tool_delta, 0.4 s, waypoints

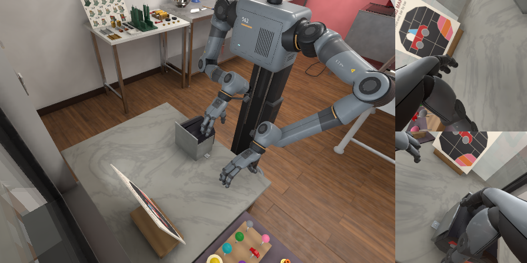R 119 699 765, 0 100 0, -73 0 -68, 96, tips 17 -13 122, 29 106 123, 6 107 125, -13 41 67. L 218 769 539, 7 95 -31, 92 6 38, 96, tips 16 31 111, 31 -124 111, 6 -125 113, -20 -125 109. Base. Camera 854, 4 69 72, 100 -6 0

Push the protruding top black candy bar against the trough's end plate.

R509501501501500500500t500500499i500500500m500499501r500500500 L500500500t500499500i500499500m500500500r500500500 B500500500
